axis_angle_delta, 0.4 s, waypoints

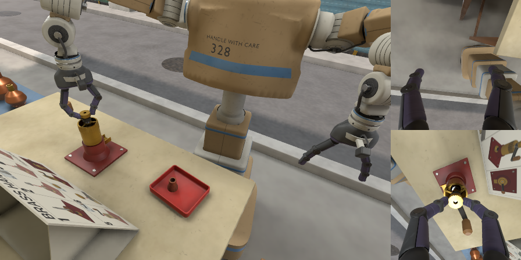R 422 -391 982, 0 0 -100, 83 -55 0, 24, tips 0 -21 146, 0 19 146. L 338 330 955, 0 0 -100, 0 -100 0, 126, tips 0 75 146, 0 -74 147. Base. Camera 842 93 1368, -76 -23 -61, -33 94 6

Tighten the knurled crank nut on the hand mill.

right position: 0.0 -0.1 0.0; rotation: -0.01 -0.01 1.00 32.3; gripper: 3.3; thumb: 0.0 -0.5 0.0; index: 0.0 0.5 0.0
left position: 0.0 0.0 0.0; rotation: 0.27 -0.96 0.01 0.1
base: 0.0 0.1 0.0
